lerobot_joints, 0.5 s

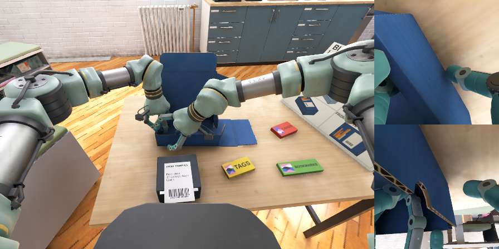R joints 103 20 -117 103 -96 35 122, 504 63 836, 16 57 -81, -69 65 32, 74, tips 0 -42 146, 36 21 146, -44 25 146. L joints 91 20 -98 70 -110 100 109, 574 103 801, -9 -8 -99, -1 100 -8, 18, tips 0 21 146, 12 -9 144, -13 -9 144. Torso joints 242. Base. Head 0 44. Camera 104 0 1282, 72 0 -70, 0 -100 0
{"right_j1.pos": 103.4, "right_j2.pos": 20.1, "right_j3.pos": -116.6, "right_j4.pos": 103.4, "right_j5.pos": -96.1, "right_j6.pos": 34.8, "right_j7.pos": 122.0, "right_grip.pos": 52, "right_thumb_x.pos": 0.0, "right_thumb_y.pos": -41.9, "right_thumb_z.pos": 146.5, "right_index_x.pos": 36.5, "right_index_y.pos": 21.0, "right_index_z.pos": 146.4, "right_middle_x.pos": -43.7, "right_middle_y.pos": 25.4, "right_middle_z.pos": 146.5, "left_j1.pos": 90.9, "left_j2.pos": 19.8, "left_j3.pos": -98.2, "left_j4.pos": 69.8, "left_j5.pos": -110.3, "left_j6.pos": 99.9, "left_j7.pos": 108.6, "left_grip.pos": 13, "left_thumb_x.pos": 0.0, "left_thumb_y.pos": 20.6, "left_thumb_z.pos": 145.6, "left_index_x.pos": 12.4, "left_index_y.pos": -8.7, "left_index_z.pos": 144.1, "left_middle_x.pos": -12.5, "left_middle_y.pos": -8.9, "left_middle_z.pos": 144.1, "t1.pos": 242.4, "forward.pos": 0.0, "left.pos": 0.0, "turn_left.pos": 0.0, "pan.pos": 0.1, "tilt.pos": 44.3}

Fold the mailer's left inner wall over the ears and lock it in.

{"right_j1.pos": 102.9, "right_j2.pos": 18.1, "right_j3.pos": -118.0, "right_j4.pos": 101.2, "right_j5.pos": -94.3, "right_j6.pos": 37.8, "right_j7.pos": 120.6, "right_grip.pos": 41, "right_thumb_x.pos": 0.0, "right_thumb_y.pos": -42.2, "right_thumb_z.pos": 146.5, "right_index_x.pos": 36.7, "right_index_y.pos": 20.6, "right_index_z.pos": 146.3, "right_middle_x.pos": -7.8, "right_middle_y.pos": -4.4, "right_middle_z.pos": 133.0, "left_j1.pos": 90.9, "left_j2.pos": 19.6, "left_j3.pos": -98.3, "left_j4.pos": 69.2, "left_j5.pos": -110.2, "left_j6.pos": 100.0, "left_j7.pos": 108.3, "left_grip.pos": 26, "left_thumb_x.pos": 0.0, "left_thumb_y.pos": 26.5, "left_thumb_z.pos": 146.4, "left_index_x.pos": 22.8, "left_index_y.pos": -12.8, "left_index_z.pos": 146.6, "left_middle_x.pos": -23.0, "left_middle_y.pos": -13.0, "left_middle_z.pos": 146.5, "t1.pos": 241.9, "forward.pos": 0.0, "left.pos": -0.1, "turn_left.pos": 0.0, "pan.pos": -0.1, "tilt.pos": 44.2}
